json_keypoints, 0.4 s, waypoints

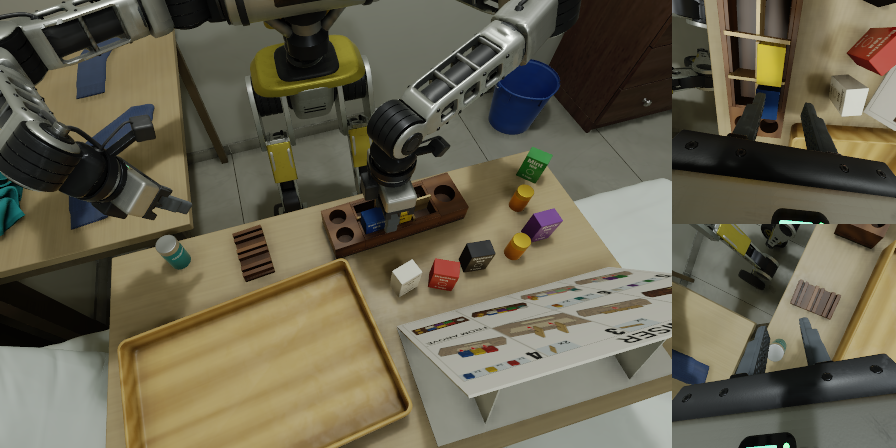R 405 -284 978, -28 32 -91, 75 67 0, 37. L 457 60 886, 0 0 -100, 100 1 0, 45. Base. Camera 805 -78 1471, -51 7 -86, 21 98 -5
{"right": {"points": [438.9, -321.9, 1086.8, 383.4, -303.2, 978.2, 426.1, -265.0, 978.1]}, "left": {"points": [457.2, 59.9, 1006.0, 489.5, 60.5, 885.9, 424.7, 59.5, 886.0]}, "base": [0.0, 0.0, 0.000]}

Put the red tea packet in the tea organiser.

{"right": {"points": [439.1, -322.0, 1086.6, 383.5, -303.2, 978.1, 426.2, -265.1, 977.9]}, "left": {"points": [564.2, 140.2, 1002.0, 595.8, 127.5, 882.0, 533.4, 153.9, 881.9]}, "base": [-0.1, 0.0, 0.000]}
